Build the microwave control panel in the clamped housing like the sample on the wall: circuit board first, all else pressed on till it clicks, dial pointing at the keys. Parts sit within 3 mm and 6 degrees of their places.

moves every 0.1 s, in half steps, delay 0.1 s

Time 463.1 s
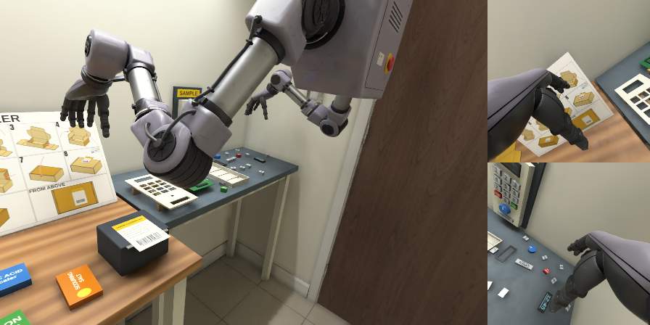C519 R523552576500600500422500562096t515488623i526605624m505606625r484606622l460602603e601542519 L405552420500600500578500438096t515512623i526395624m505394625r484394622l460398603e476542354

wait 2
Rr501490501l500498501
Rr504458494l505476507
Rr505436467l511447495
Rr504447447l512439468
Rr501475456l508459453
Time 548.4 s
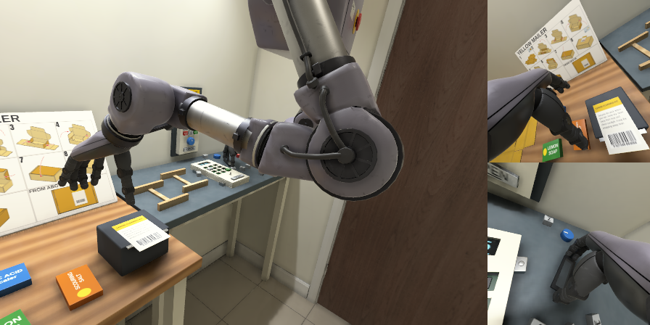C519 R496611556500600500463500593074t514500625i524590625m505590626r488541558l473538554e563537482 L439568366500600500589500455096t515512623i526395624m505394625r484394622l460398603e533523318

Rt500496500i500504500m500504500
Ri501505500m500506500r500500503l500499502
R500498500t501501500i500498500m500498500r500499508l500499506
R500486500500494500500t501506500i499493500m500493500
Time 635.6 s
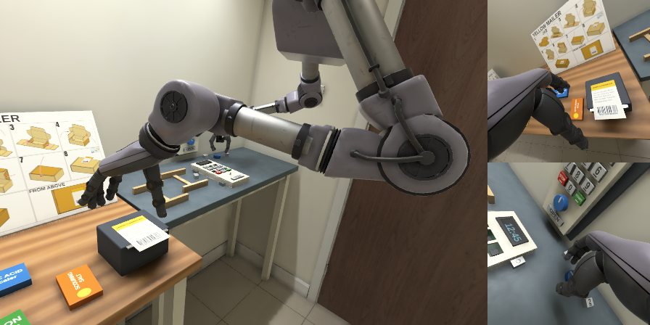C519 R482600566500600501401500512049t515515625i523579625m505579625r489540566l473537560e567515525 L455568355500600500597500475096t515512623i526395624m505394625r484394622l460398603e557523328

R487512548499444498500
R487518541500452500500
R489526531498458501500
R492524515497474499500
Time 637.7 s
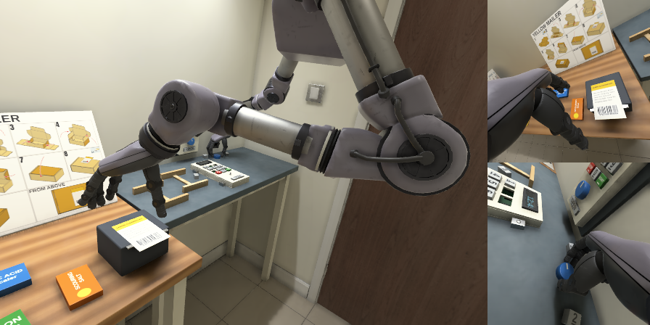C519 R479611575500600501404500470036t515522625i523572625m505572625r489540566l473537560e537517528 L455568355500600500597500475096t515512623i526395624m505394625r484394622l460398603e557523328

Rt500506499i500497500m500497499r500500499l500500499
Rt501509498i500496500m500496499r500500497l500500497
Ri500496499
R501498502t501509498i500495499m500494499r500500497
R502482499r500500497l500500498
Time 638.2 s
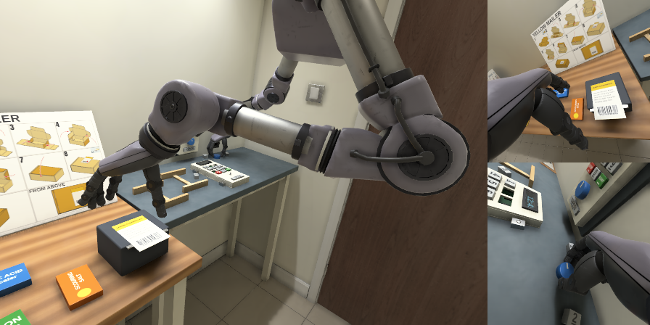C519 R479611575500600501404500470031t515524624i523571625m505571625r489540563l473537557e537517528 L455568355500600500597500475096t515512623i526395624m505394625r484394622l460398603e557523328

R503464496500504500500t500508498l500500498
R510454481500516500500r500500497l500500498
R513450464500526500500r500501497l500500498
R515450451498528501500
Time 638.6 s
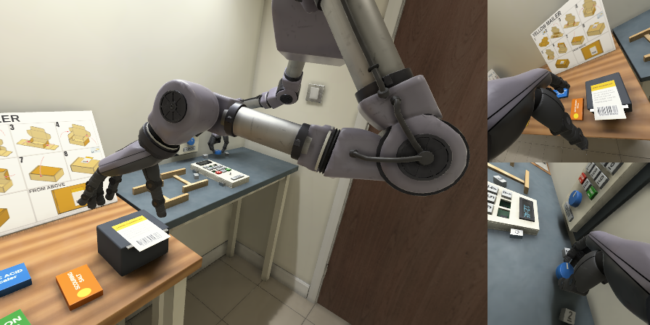C519 R481601572501600501402501481031t515524624i523570625m505570626r489540559l473537555e556515529 L455568355500600500597500475096t515512623i526395624m505394625r484394622l460398603e557523328

R517460442498536501500r500501498l500501498
R520478431500544500500
R523490420499550503500r500501498l500501498
R523494415499552503500
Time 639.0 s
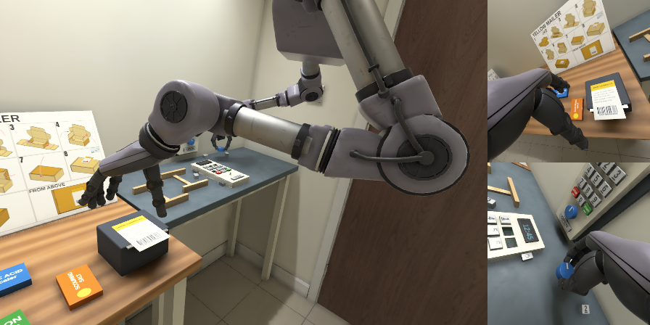C519 R485595557501600500401501511031t515524624i523570625m505570626r488541557l473538553e575511525 L455568355500600500597500475096t515512623i526395624m505394625r484394622l460398603e557523328

R526496412501556502500
R528500411501558502500r500501499l500501499
R532502402501564502500
R535502391500574500500
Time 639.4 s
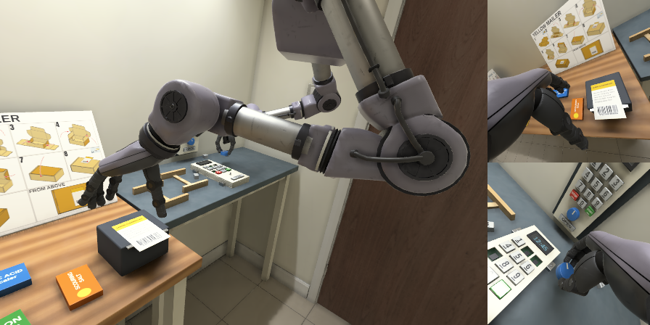C519 R490595541500600500411500546031t515524624i523570625m505570626r488543556l472539551e584517511 L455568355500600500597500475096t515512623i526395624m505394625r484394622l460398603e557523328

R537504381500580500500
R536506384502578499500
R531512405501564497500
R520518435499542498500
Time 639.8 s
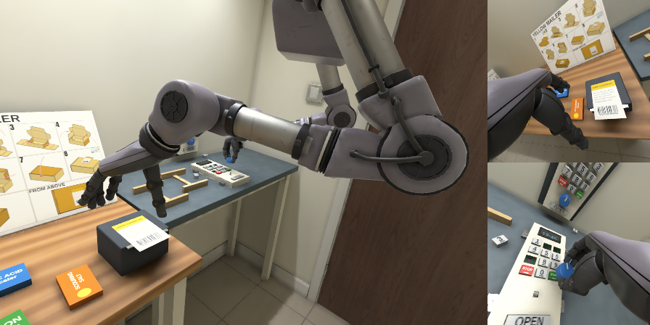C519 R498595516499600500450500586031t515524624i523570625m505570626r488543555l472539551e586529471 L455568355500600500597500475096t515512623i526395624m505394625r484394622l460398603e557523328

R511520465499524498500
R505516484
R501510497
R499506503
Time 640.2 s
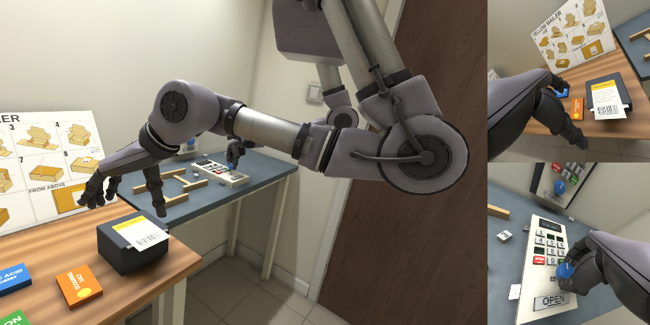C519 R500598510500600500463500593031t515524624i523570625m505570626r488543555l472539551e582530456 L455568355500600500597500475096t515512623i526395624m505394625r484394622l460398603e557523328

R500504500
hold
R500502500
hold
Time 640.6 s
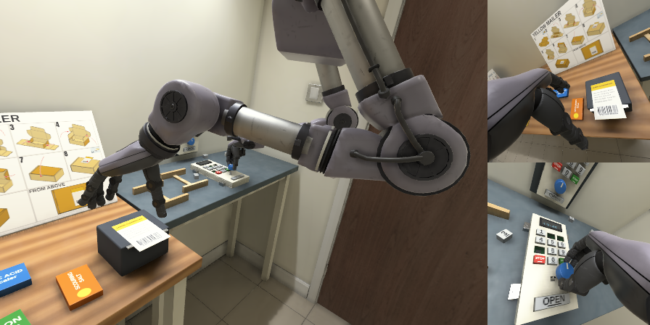C519 R500599510500600500463500593031t515524624i523570625m505570626r488543555l472539551e582530456 L455568355500600500597500475096t515512623i526395624m505394625r484394622l460398603e557523328

hold
Rt502509499m500495498l500501500
hold
hold
R496502488
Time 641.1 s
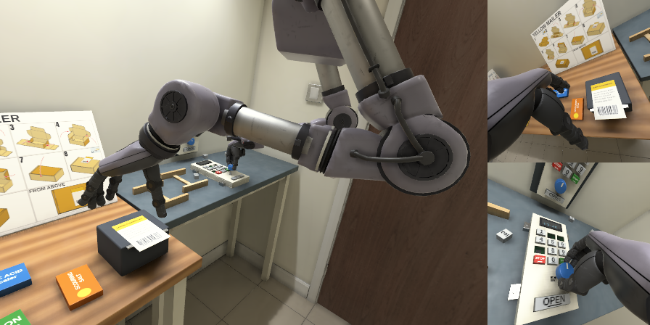C519 R500599510500600500463500593031t516524625i523570625m505570625r488543555l472540551e582530456 L455568355500600500597500475096t515512623i526395624m505394625r484394622l460398603e557523328

R495506478501498502500
R494508476
R497508486
R497506495
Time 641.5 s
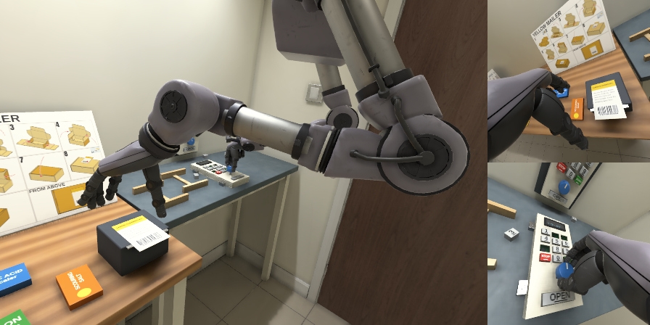C519 R499600506500600500462500593031t516524625i523570625m505570625r488543555l472540551e581530452 L455568355500600500597500475096t515512623i526395624m505394625r484394622l460398603e557523328

R499506498t500507498i500497499m500497499
R500508500t500502500i500499500m500499500
R500510500t500499500i500501500m500501500
R500512500
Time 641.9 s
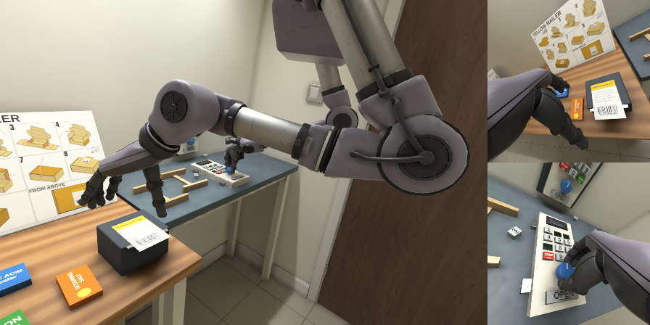C519 R499602506500600500462500593032t516523625i523570625m505570625r488543555l472540551e580530451 L455568355500600500597500475096t515512623i526395624m505394625r484394622l460398603e557523328

R500510500t500499500i500501500m500501500
R500506500i500501500m500501500
Rt500497500i500503500m500503500
Rt500495500i500505500m500505500r500499503l500499502
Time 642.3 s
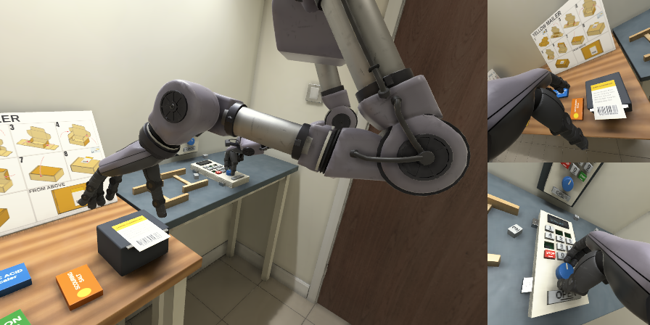C519 R499604506499600500462500593035t516521625i523572625m505572625r488543555l472540551e580531452 L455568355500600500597500475096t515512623i526395624m505394625r484394622l460398603e557523328

Rr500499505l500499504
Rr500499506l500499504
Rr500499505l500499505
Rt499500500r500499505l500499504
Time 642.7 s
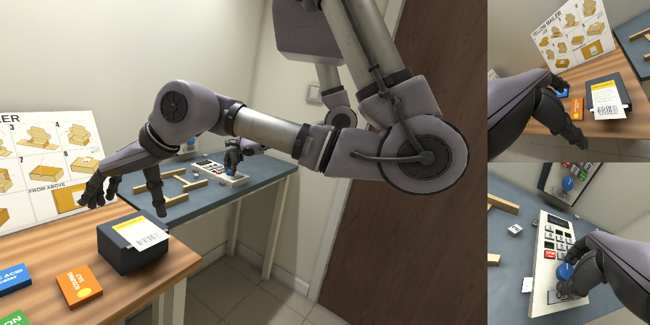C519 R499604506499600500462500593044t516517625i523576625m505576625r488542560l472539554e580531452 L455568355500600500597500475096t515512623i526395624m505394625r484394622l460398603e557523328

R500498500r500499504l500499504
R500486500r500499503l500499502
R500478500
R500482500
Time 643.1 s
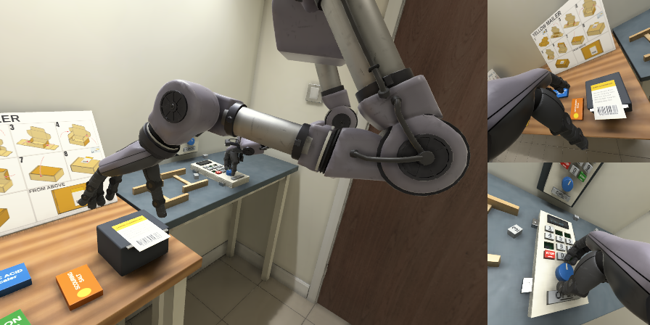C519 R499603506499600500462500593044t515517625i523576625m505576625r489540565l473538559e580530451 L455568355500600500597500475096t515512623i526395624m505394625r484394622l460398603e557523328

hold
R500498500
hold
hold
R496498514
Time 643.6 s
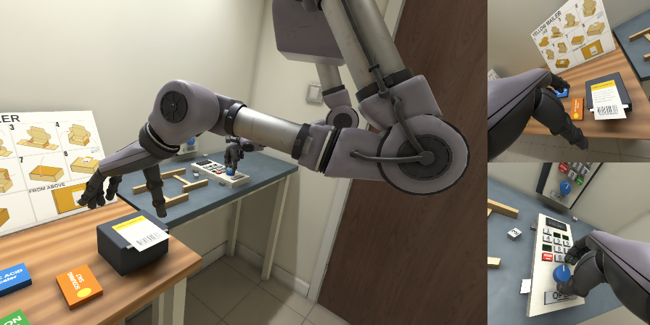C519 R499600505499600500462500593044t515517625i523576625m505576625r489540566l473538559e581530451 L455568355500600500597500475096t515512623i526395624m505394625r484394622l460398603e557523328

R490498528
R487500536
R489504531
R495510516
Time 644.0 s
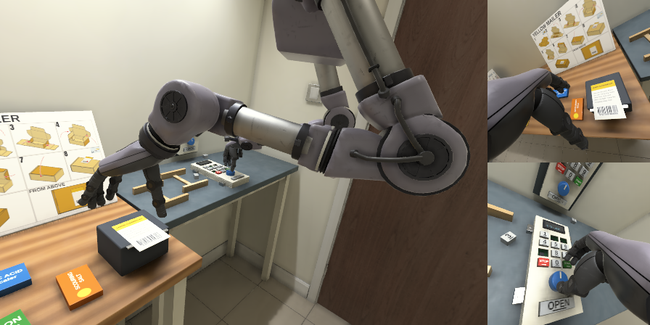C519 R497600511499600500462500593044t515517625i523576625m505576625r489540566l473538559e580532458 L455568355500600500597500475096t515512623i526395624m505394625r484394622l460398603e557523328

R500516504
R504522498
R507530496
Rt502503500
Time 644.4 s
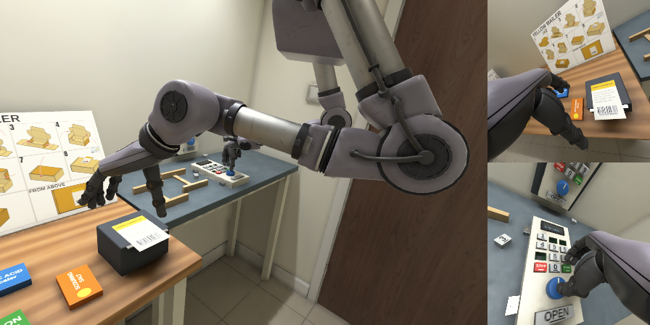C519 R496601513499600500462500592046t514515625i523576625m505576625r489540566l473538559e579532459 L455568355500600500597500475096t515512623i526395624m505394625r484394622l460398603e557522328

R510528493
Rt502505500
Rt503505500
R509524495
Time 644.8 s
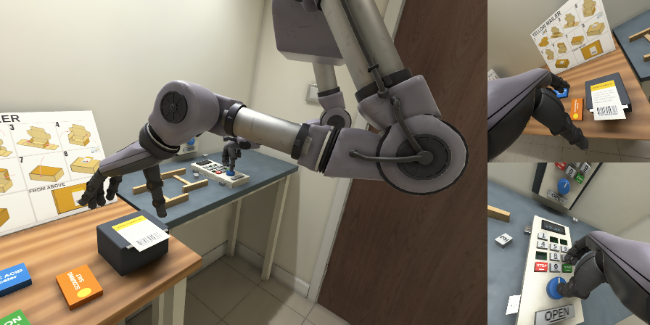C519 R496602513499600498462502592046t514515624i523576625m505576625r489540566l473538559e579532460 L455569356500600500597500475096t515512623i526395624m505394625r484394622l460398603e557523328

R505506497
R502488499506500499500t502502501i500498500m500498500
R496478502507498501500t500503501i500495500m500495500
R491476500505492502500t499504500m500495500
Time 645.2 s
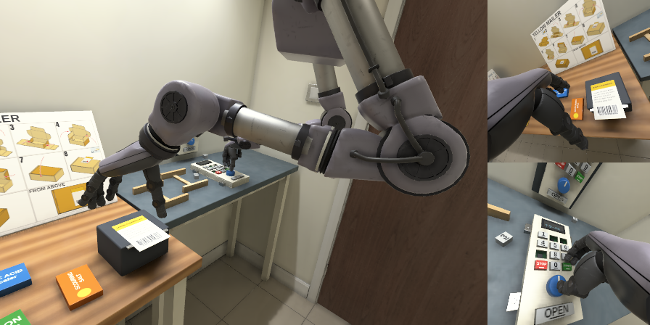C519 R497601512500600498462502592042t516519624i523576625m505576625r489540566l473538559e579533459 L455569355500600500597500475096t515512623i526395624m505394625r484394622l460398603e557523328

R480486492503472501500i500495500m500495500
R463492486500450500500t500504500
R451496480500434500500t501507499i500496499m500496499
R444498480500426500500t500499500i500499500m500499500
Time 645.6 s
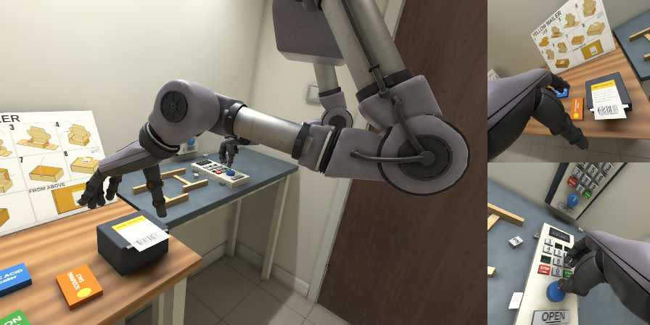C519 R492597511500600500444500583032t515523624i523570625m505570625r489540566l473538559e580532460 L455568355500600500597500475096t515512623i526395624m505394625r484394622l460398603e557523328

R441498479500422500500t500501500m500499500
R439498478498418501500t500509498i500495499m500495498r500500499l500500499
R440500477498418501500t500500501i500500501m500501500r500500501l500500501
R440500477498420501500i500501500m500501500
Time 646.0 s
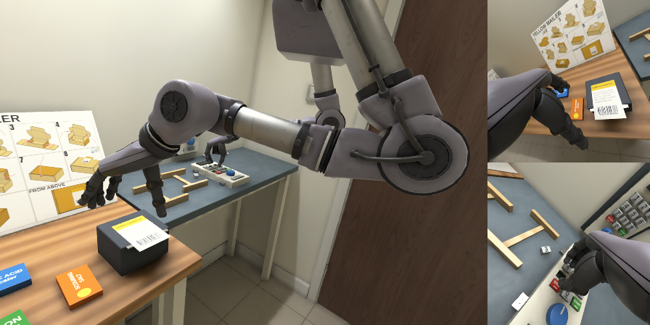C519 R480597506501600501408500539027t515526624i522568625m505568625r489540566l473538559e576534467 L455568355500600500597500475096t515512623i526395624m505394625r484394622l460398603e557523328

R440510477498422501500t500495501r500500501l500500501
R443522478498424501500
R458528484498442501500
R472526490498462501500
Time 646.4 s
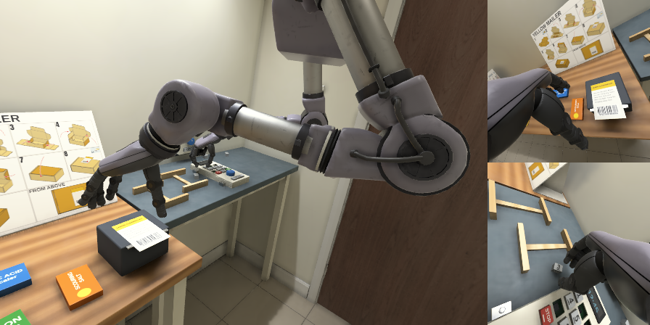C519 R466601501500600501403500477029t515525624i522569625m505568625r489540566l473538560e562538479 L455568355500600500597500475096t515512623i526395624m505394625r484394622l460398603e557523328

R487522493497480499500
R495514498
R500508500
R502506499
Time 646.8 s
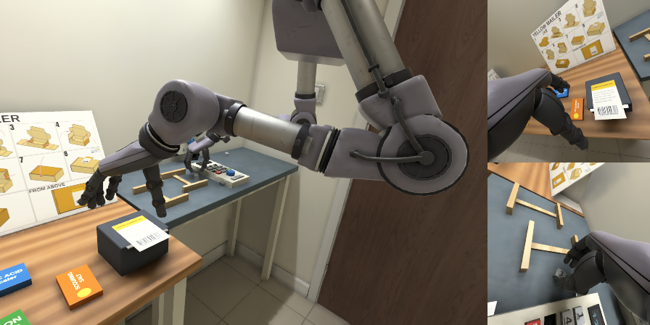C519 R464605500500600500406500465029t515525624i522569625m505568625r489540566l473538560e559539481 L455568355500600500597500475096t515512623i526395624m505394625r484394622l460398603e557523328

hold
R500502500
hold
hold
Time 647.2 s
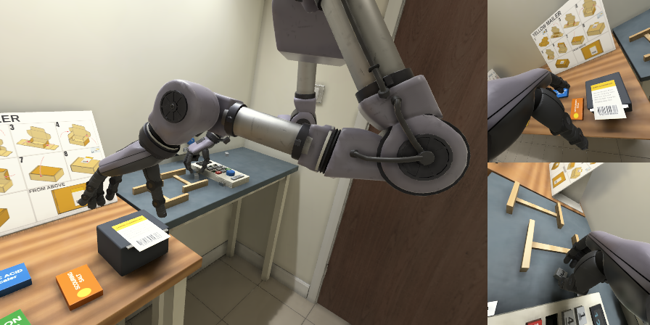C519 R464605500500600500406500465029t515525624i522569625m505568625r489540566l473538560e558539481 L455568355500600500597500475096t515512623i526395624m505394625r484394622l460398603e557523328

R500506500
R502512499500502500500
R502516499
R500516500t500502500i500499500m500499500
R500512500t500505500i500496500m500496500
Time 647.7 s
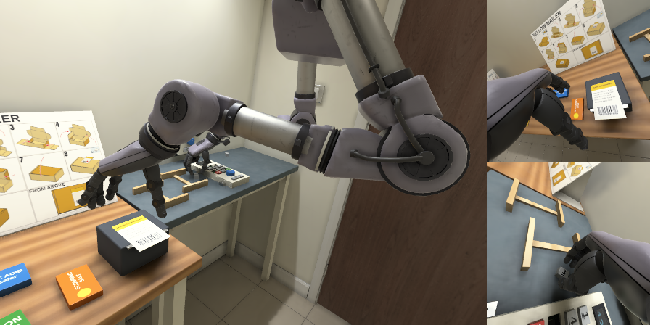C519 R464607500500600500406500466029t515525624i522569625m505568625r489540566l473538560e558539480 L455568355500600500597500475096t515512623i526395624m505394625r484394622l460398603e557523328

R500506500t500508500i499492500m500492500
R500504500t500504500i499490500
Rt500504500i500496500
Rt500499500i500498500
